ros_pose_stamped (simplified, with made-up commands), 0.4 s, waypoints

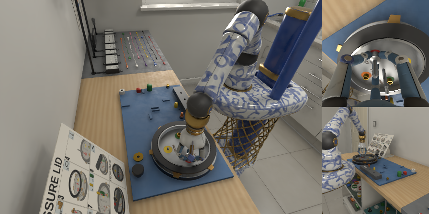R 456 339 55, 0 1 -100, 55 -83 -1, 20, tips 0 -18 146, 15 9 146, -16 10 146. Base. Camera 675 701 639, -20 -74 -64, -97 25 3
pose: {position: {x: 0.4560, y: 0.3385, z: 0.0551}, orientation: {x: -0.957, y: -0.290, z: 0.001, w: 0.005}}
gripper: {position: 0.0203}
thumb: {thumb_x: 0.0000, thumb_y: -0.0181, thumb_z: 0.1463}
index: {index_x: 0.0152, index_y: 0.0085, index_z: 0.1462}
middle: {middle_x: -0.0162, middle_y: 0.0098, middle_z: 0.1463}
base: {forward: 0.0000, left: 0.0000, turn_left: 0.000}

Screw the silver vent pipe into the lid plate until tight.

pose: {position: {x: 0.4558, y: 0.3384, z: 0.0559}, orientation: {x: -1.000, y: -0.021, z: 0.000, w: 0.005}}
gripper: {position: 0.0055}
thumb: {thumb_x: 0.0000, thumb_y: -0.0047, thumb_z: 0.1398}
index: {index_x: 0.0002, index_y: 0.0000, index_z: 0.1373}
middle: {middle_x: -0.0002, middle_y: -0.0010, middle_z: 0.1373}
